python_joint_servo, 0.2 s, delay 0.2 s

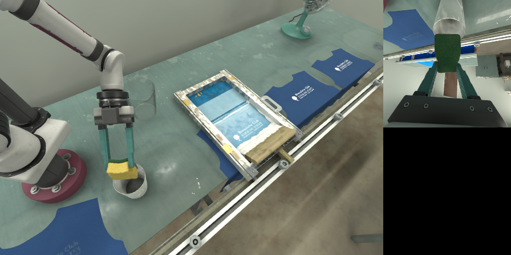R joints -43 16 131 157 -85 -6, 264 12 202, 21 -76 -62, 96 26 0, 44. Camera 444 -130 619, -5 56 -83, 99 15 5
arm.servo_j([-0.744, 0.281, 2.283, 2.737, -1.476, -0.108])
arm.gripper.move(0.044)

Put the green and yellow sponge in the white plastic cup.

arm.servo_j([-0.739, 0.382, 2.303, 2.672, -1.378, -0.043])
arm.gripper.move(0.042)
